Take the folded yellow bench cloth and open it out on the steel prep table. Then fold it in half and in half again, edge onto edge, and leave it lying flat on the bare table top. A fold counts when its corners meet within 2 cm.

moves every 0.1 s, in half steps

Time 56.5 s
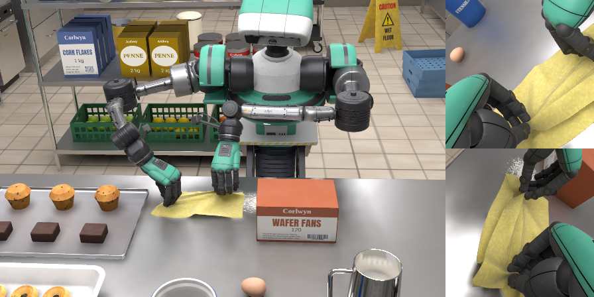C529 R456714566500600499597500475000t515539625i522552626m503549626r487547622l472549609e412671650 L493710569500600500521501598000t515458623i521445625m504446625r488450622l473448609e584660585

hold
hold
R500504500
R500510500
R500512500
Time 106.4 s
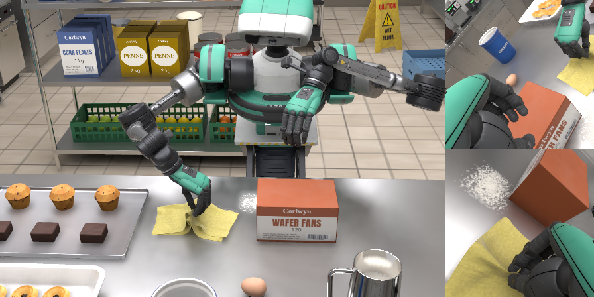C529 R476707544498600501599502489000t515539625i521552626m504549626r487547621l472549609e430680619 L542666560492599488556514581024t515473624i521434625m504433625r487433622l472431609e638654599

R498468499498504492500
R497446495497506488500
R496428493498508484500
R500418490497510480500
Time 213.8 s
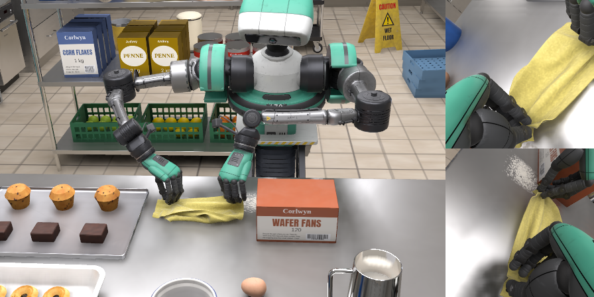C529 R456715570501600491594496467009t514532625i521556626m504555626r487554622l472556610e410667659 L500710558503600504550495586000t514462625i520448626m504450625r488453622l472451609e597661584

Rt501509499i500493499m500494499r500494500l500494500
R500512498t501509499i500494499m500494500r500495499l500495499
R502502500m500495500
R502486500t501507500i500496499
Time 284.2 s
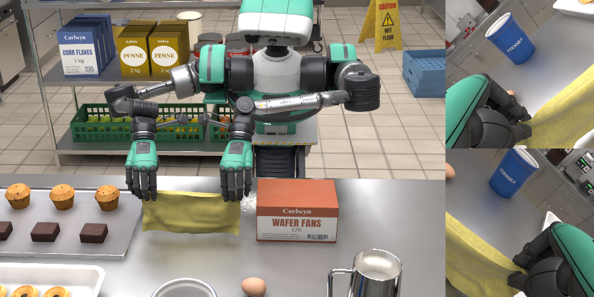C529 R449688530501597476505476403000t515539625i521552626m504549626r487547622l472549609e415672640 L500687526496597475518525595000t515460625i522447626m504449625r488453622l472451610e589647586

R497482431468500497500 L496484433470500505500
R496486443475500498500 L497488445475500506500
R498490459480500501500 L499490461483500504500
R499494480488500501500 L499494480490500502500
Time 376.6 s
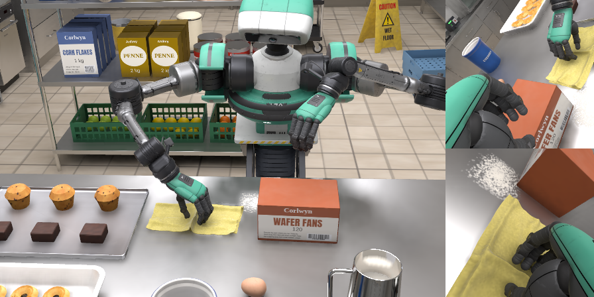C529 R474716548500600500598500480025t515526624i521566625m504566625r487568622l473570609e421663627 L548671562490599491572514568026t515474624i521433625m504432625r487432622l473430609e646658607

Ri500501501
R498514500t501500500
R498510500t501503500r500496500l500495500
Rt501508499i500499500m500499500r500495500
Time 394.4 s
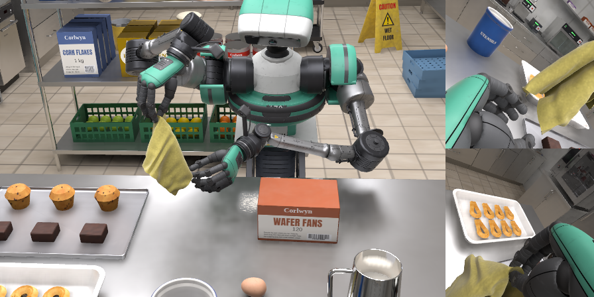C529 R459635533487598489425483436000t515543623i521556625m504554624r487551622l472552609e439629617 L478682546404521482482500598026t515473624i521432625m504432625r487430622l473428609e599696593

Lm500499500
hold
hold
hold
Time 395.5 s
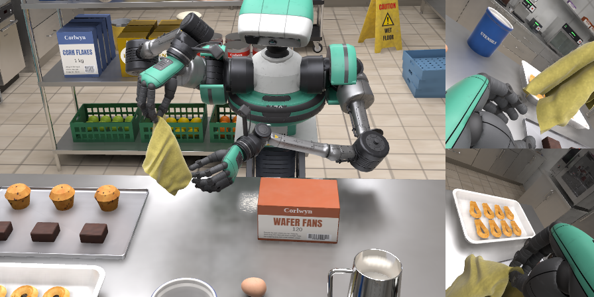C529 R458635533487598489425483436000t515543623i521556625m504554624r487551622l472552609e439629617 L478682546404521482482500598030t515476624i521431625m504431625r487430622l473428609e599696593

L468512496
R500500500 L455512494
L453508493
L459504492e460492497
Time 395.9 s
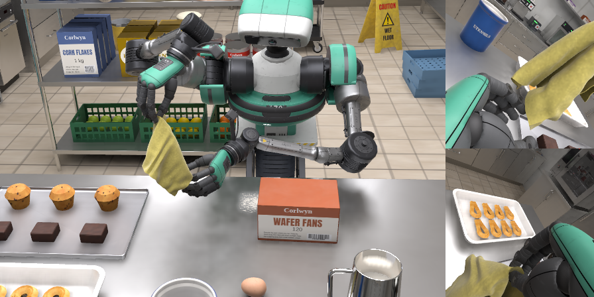C529 R458635533487598489425483436000t515543623i521556625m504554624r487551622l472552609e439629617 L468685545404521482482500598030t515476624i521431625m504431625r487430622l473428609e591697593

L468496494e468488497
L479488497e477490497
L487486499e485492498
L494490499e493494498
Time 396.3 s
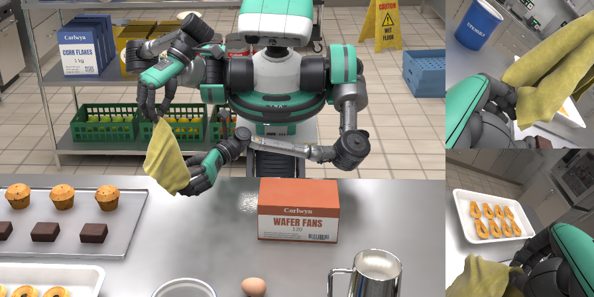C529 R459635533487598489425483436000t515543623i521556625m504554624r487551622l472552609e439629617 L464683544404521482482500598030t515476624i521431625m504431625r487430622l473428609e586695592

Le498496499
hold
hold
hold
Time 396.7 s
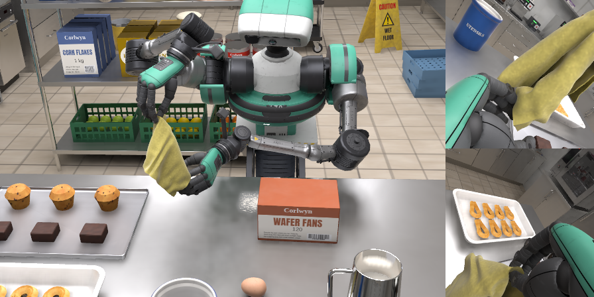C529 R459635533487598489425483436000t515543623i521556625m504554624r487551622l472552609e439629617 L464682544404521482482500598030t515476624i521431625m504431625r487430622l473428609e586695592

hold
hold
hold
hold
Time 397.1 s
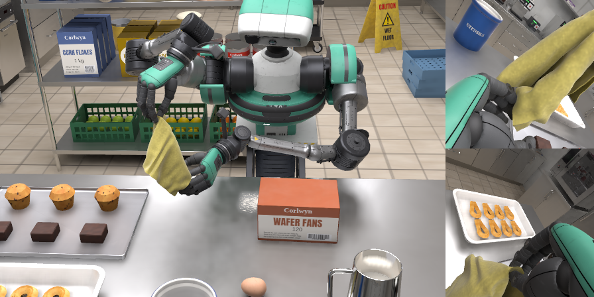C529 R458635533487598489425483436000t515543623i521556625m504554624r487551622l472552609e439629617 L464682544404521482482500598030t515476624i521431625m504431625r487430622l473428609e586695592

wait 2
Lm500501500r500501500
L504496501t500496500i500504500m500505500r500505500l500505500
L507494502
L509492502i500504500
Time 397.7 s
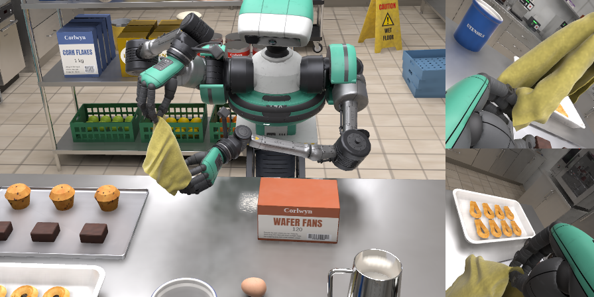C529 R458635533487598489425483436000t515543623i521556625m504554624r487551622l472552609e439629617 L465682544404521482482500598026t515474624i521433625m504433625r487433622l473430609e586695592

L509494502t500499500i499500500r500504500l500505500
L504496501t500495499i500502499m500502499r500505500l499506500
Lt500501500i500499500m500501500r500501500l499501500
Lt500497500i500502500m500501500r500503500l500503500
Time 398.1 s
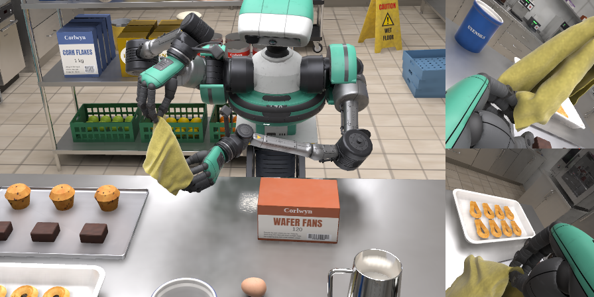C529 R459635533487598489425483436000t515543623i521556625m504554624r487551622l472552609e439629617 L466681544404521482482500598019t515470624i521436625m504436625r487438622l472437609e587695592

Lt501494499i500504500m500502500r500502500
Lt501490498i500506499m500503499r500503500
Lt500502500i500499500m500499500r500496500l500496500
Li500497501
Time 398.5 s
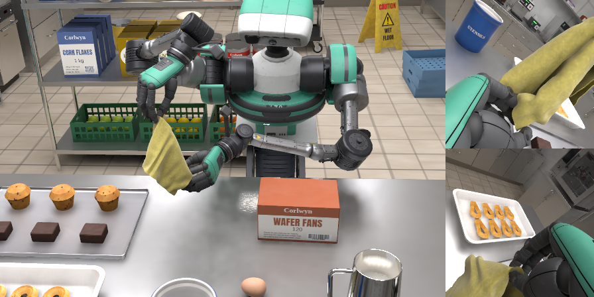C529 R459635533487598489425483436000t515543623i521556625m504554624r487551622l472552609e439629617 L466681544404521482482500598010t516464623i521439624m504438625r487440622l473438609e587694592

Lt499507502
hold
hold
hold
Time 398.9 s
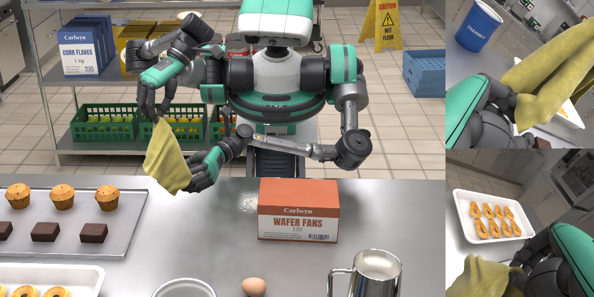C529 R459635533487598489425483436000t515543623i521556625m504554624r487551622l472552609e439629617 L466681544404521482482500598020t515471624i521436626m504436625r487435622l473434609e587695592

hold
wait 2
L502498501t500494500i500506500m500505500r500505500l500505500
L504496501
Lt500494500i500506500m500505500r500506500l500505500
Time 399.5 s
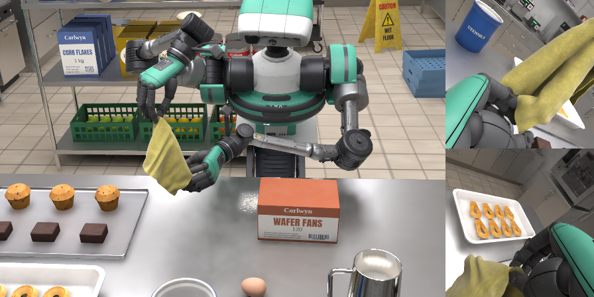C529 R458635533487598489425483436000t515543623i521556625m504554624r487551622l472552609e439629617 L466681544404521482482500598013t515467625i521440626m504439625r487439622l473437609e587694592

L502496500t500495500i500506500m500505500r500506500l500505500
Lt500495500i500506500m500505500r500506500l500505500
Lt500495500i500507500m500505500r500506500l500505500
Lt500495500i500507499m500505500r500506500l500505500
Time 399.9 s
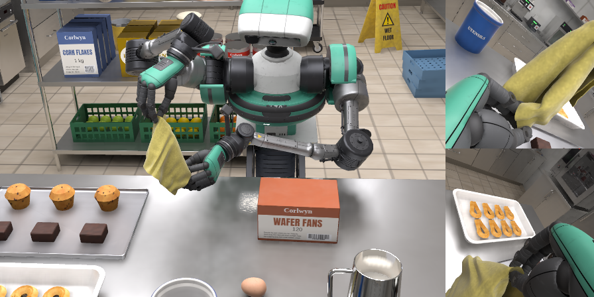C529 R459635533487598489425483436000t515543623i521556625m504554624r487551622l472552609e439629617 L466680544404521482482500598001t515461625i521446626m504445625r487445622l473443609e588694592

Lt500494500i500507498m500505500r500506500l500505500
Lt500493499m500505500r500506500l500505500
Lt500494499m500506499l500505500
Lt501493498m500502499l500504500
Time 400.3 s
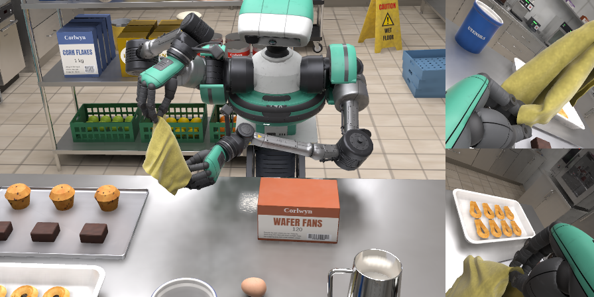C529 R459635533487598489425483436000t515543623i521556625m504554624r487551622l472552609e439629617 L466680544404521482482500598000t515461626i522448626m504449626r487452622l473449609e588694592

Lt501488496i499507498m501503498
Lt502484494i499510497m501503498
hold
hold
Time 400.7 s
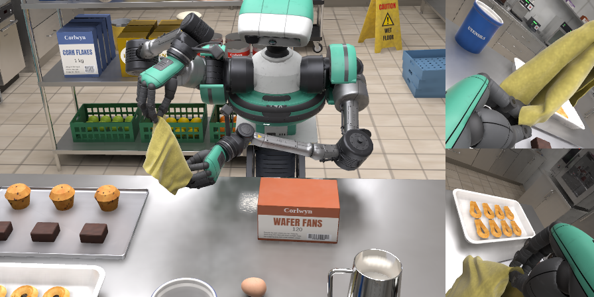C529 R459635533487598489425483436000t515543623i521556625m504554624r487551622l472552609e439629617 L466680544404521482482500598000t515461625i522449626m504450626r487453622l473451609e588694592

hold
hold
hold
hold
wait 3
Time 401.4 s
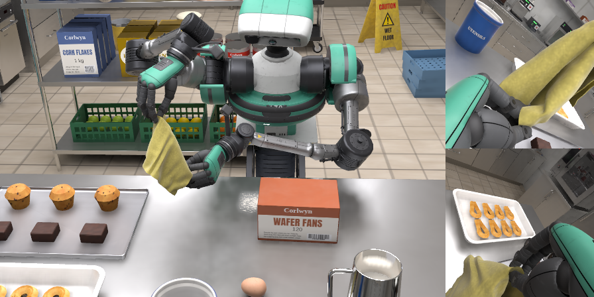C529 R459635533487598489425483436000t515543623i521556625m504554624r487551622l472552609e439629617 L466680544404521482482500598000t515461625i522450626m504450626r487453622l473451609e588694592

R496502501498492499500 L515490502499500496500
R492506502497484495500 L532480503498502490500
R486510503496476493500 L546468501496504483500e547458480
R483512504496470493500 L553460499497506478500e554444476
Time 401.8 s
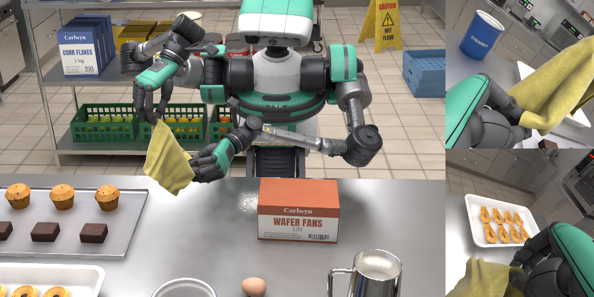C529 R457637533492598485434483427000t515543623i521556625m504554624r487551622l472552609e434632620 L474676544406529483483503599000t515461625i522450626m504450626r487453622l473451609e593690590

R483514504496466491500 L551454498496506476500e547438480
R483516504494466491500 L540452496496506474500
R483514504494466491500 L527450493493504471500
R483518504496468491500 L517452494490504469500
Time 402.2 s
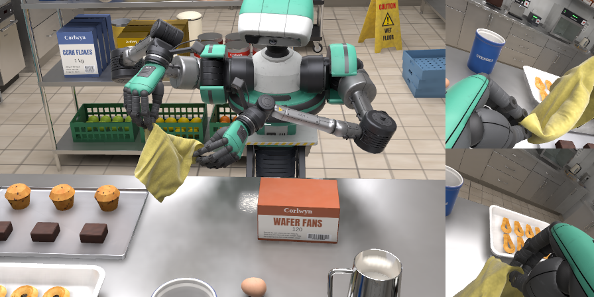C529 R453640534502598480453483413000t515543623i521556625m504554624r487551622l472552609e425638627 L482666543413546485488510599000t515461625i522450626m504450626r487453622l473451609e601677586

R483518504495470487500 L508450492488502468500
R483520504496470483500 L506446490488502468500
R483522504497470480500 L502446491490502467500e482426494
R482524502499470478500e480524528 L500446492490502467500
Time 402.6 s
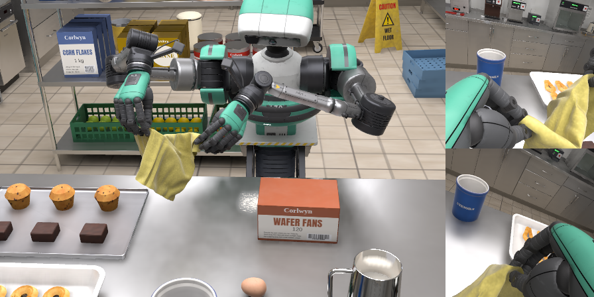C529 R450645535519596479472485405000t515543623i521556625m504554624r487551622l472552609e419645634 L483656541426564482493520598000t515461625i522450626m504450626r487453622l473451609e598662584

R484526502499472478500e482524527 L500446492488502468500
R486524503497472478500e485520524 L498444490488500470500
R490526502499472480500 L494446491488498470500
R492528502501474477500 L490446492487496470500
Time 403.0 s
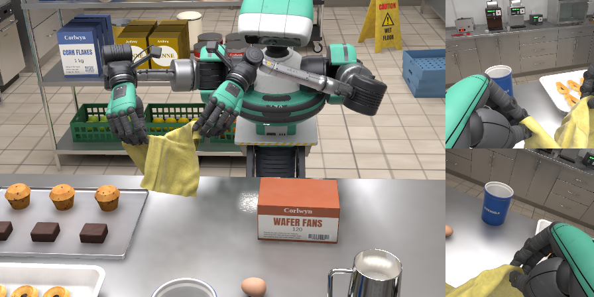C529 R448650535537591484490487401000t515543623i521556625m504553624r487551622l472552609e416650639 L483645539442578476499529596000t515461625i522450626m504450626r487453622l473451609e591648585

R496532501502476475500 L489448490485496471500
R499536502504478472500 L487448491485496471500
R505538503505480472500 L487446491487496470500
R507536502506480474500 L488448493487496470500e450438533
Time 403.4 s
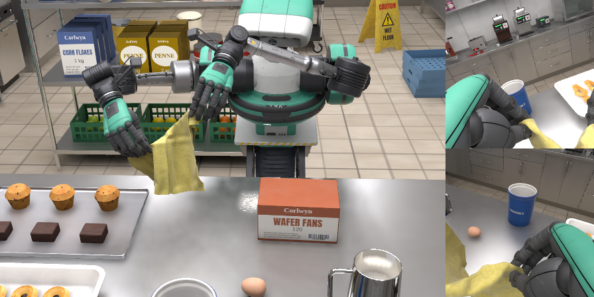C529 R449657536557582493503490401000t515543623i521556625m504553624r487551622l472552609e415654640 L481634537461586466504538592000t515461625i522450626m504450626r487453622l473451609e580637589

R507530502505484478500 L490460494488496476500e463446532
R506522501504488483500 L493470496490498484500e473462525
R504512501 L497484497494498491500
hold
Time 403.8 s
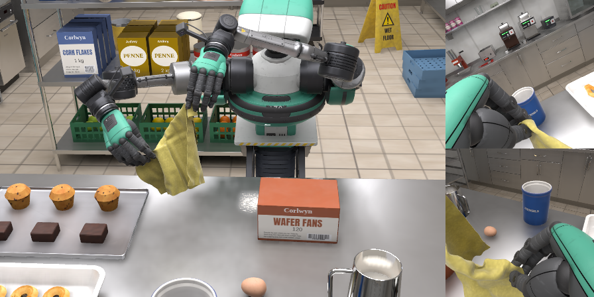C529 R450661536565576499510491401000t515543623i521556625m504553624r487551622l472552609e415657639 L480629536472587461507543590000t515461625i522450626m504450626r487453622l473451609e574629595

hold
L500498502
hold
hold
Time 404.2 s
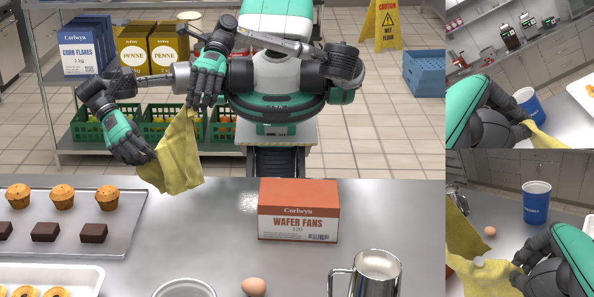C529 R450661536565576499509491401000t515543623i521556625m504553624r487551622l472552609e415657639 L480629536471587461506543590000t515461625i522450626m504450626r487453622l473451609e574629595

hold
L500498502
hold
hold
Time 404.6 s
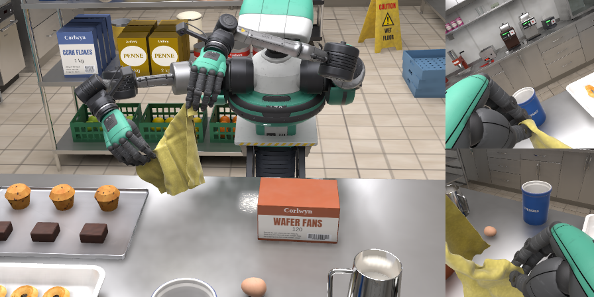C529 R450661536565576499509491401000t515543623i521556625m504553624r487551622l472552609e415657639 L480629536471587461506543590000t515461625i522450626m504450626r487453622l473451609e574628595

hold
hold
L500500500
hold
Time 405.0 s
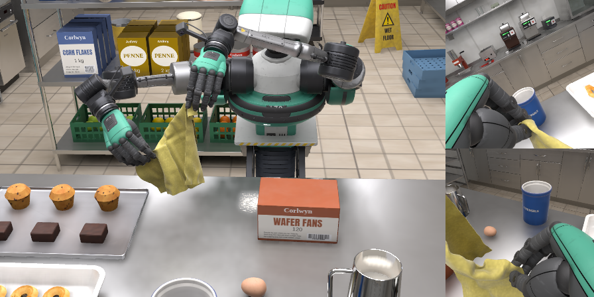C529 R450661536565576499509491401000t515543623i521556625m504553624r487551622l472552609e415657639 L480629536471587461506543590000t515461625i522450626m504450626r487453622l473451609e574628595

hold
hold
hold
hold
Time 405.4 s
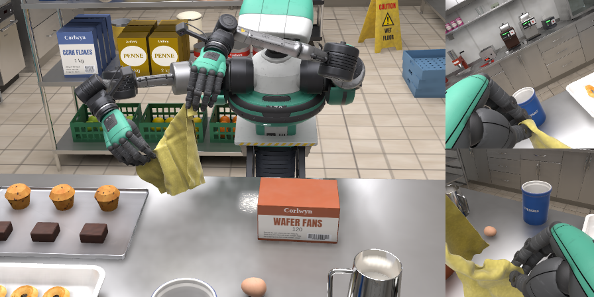C529 R450661536565576499509491401000t515543623i521556625m504553624r487551622l472552609e415657639 L480629536471587461506543590000t515461625i522450626m504450626r487453622l473451609e574629595

hold
hold
hold
hold
hold
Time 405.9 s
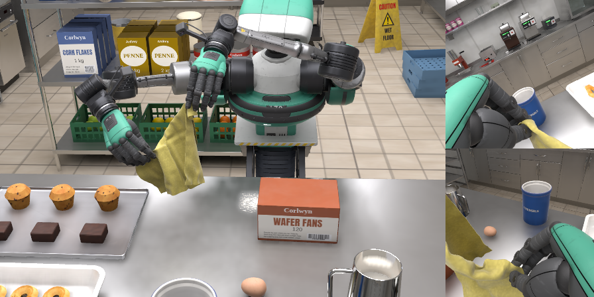C529 R450661536565576499509491401000t515543623i521556625m504553624r487551622l472552609e415657639 L480629536471587461506543590000t515461625i522450626m504450626r487453622l473451609e574629595

R506506501
R512514499t501501499i500499499m500503500r500504500l500505501
R515520501t500489501i500508500m500511501r500514501l499511501
R513522501t500480501i500515500m500518501r500518500l500518500
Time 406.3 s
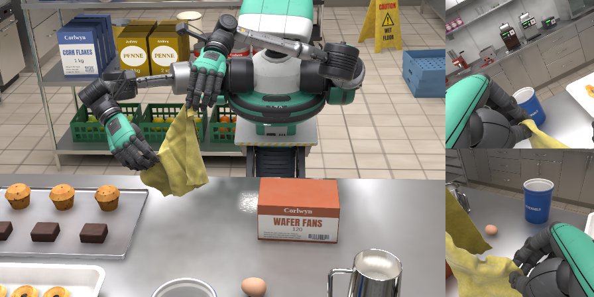C529 R453664536565576499509491401006t515539623i521559625m504560625r487558622l471559610e415658639 L480629536471587461506543590000t515461625i522450626m504450626r487453622l473451609e574629595

R510522500t500479502i500515501l500514500
R506518499i500510500r500509499
R500514500r500506500l501507499
R494510501500500498500t500498500m500501500r500504500
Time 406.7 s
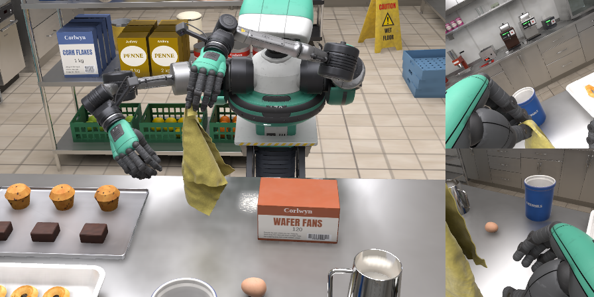C529 R453668536565576499509491401036t515521625i521572625m504572625r487571622l472572609e415659640 L480629536471587461506543590000t515461625i522450626m504450626r487453622l473451609e574629595

R486508503502498493500
R481508505502498485500l500501500
R474512504503498479500
R468516506505498472500
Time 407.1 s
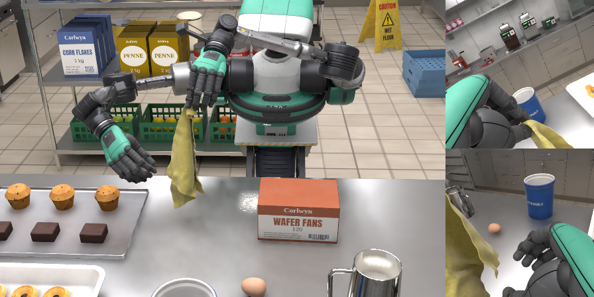C529 R449670537573568502510492401036t515521624i521572625m504572625r487573622l472575609e414661641 L480629536471587461506543590000t515461625i522450626m504450626r487453622l473451609e574629595

R465518507507498469500
R466516504507498469500
R472512505504498476500
R481510505504498483500e501502498
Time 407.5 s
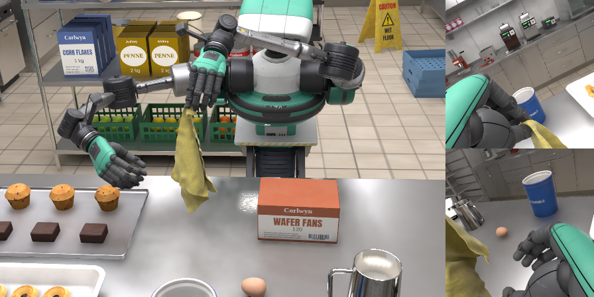C529 R443673538585552505510494401036t515521624i521572625m504572625r487573622l472575609e414664640 L480629536471587461506543590000t515461625i522450626m504450626r487453622l473451609e574629595

R490504502502500491500
hold
hold
hold
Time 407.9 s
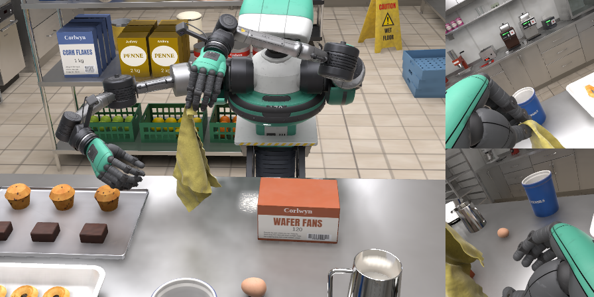C529 R442673538587550505510494401036t515521624i521572625m504572625r487573622l472575609e414664640 L480629536471587460506543590000t515461625i522450626m504450626r487453622l473451609e574629595

hold
hold
hold
hold
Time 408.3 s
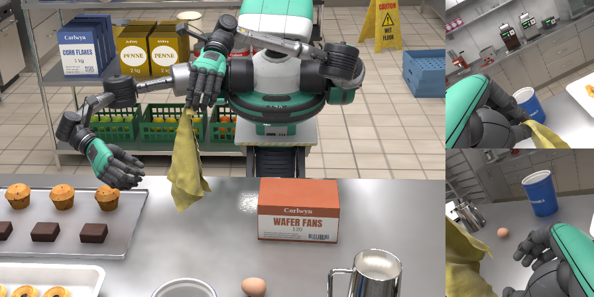C529 R442673538587550505510494401036t515521624i521572625m504572625r487573622l472575609e414664640 L480629536471587461506543590000t515461625i522450626m504450626r487453622l473451609e574629595

hold
hold
hold
hold
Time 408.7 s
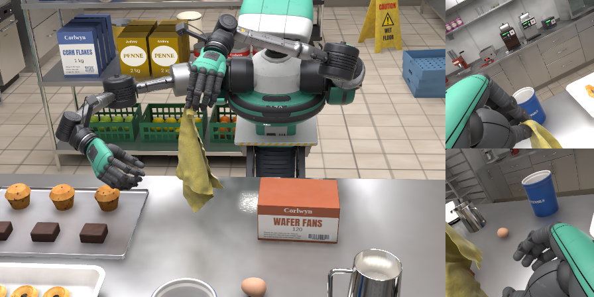C529 R442673538587550505510494401036t515521624i521572625m504572625r487573622l472575609e414664640 L480629536471587461506543590000t515461625i522450626m504450626r487453622l473451609e574629595

hold
hold
hold
hold
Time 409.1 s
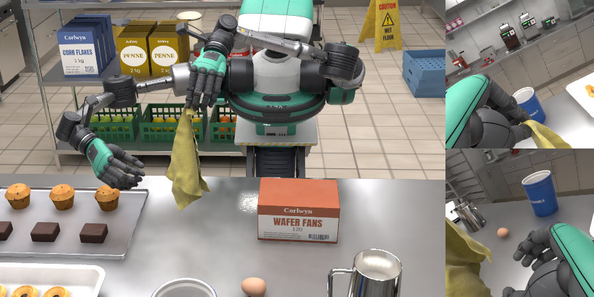C529 R442673538587550505510494401036t515521624i521572625m504572625r487573622l472575609e414664640 L480629536471587461506543590000t515461625i522450626m504450626r487453622l473451609e574629595

hold
hold
hold
hold
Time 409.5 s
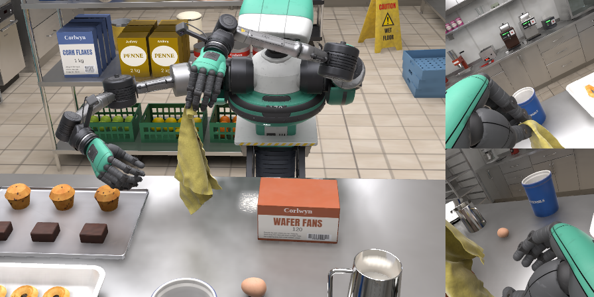C529 R442673538587550505510494401036t515521624i521572625m504572625r487573622l472575609e414664640 L480629536471587461506543590000t515461625i522450626m504450626r487453622l473451609e574629595

hold
hold
hold
hold
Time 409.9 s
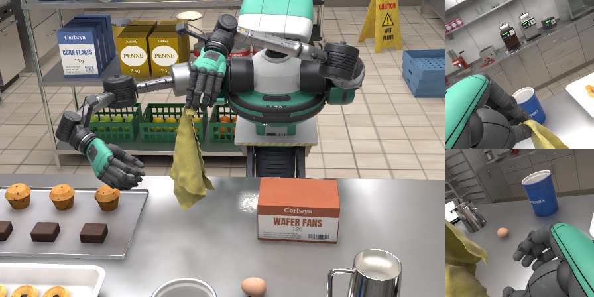C529 R442673538587550505510494401036t515521624i521572625m504572625r487573622l472575609e414664640 L480629536471587461506543590000t515461625i522450626m504450626r487453622l473451609e574629595

hold
hold
hold
hold
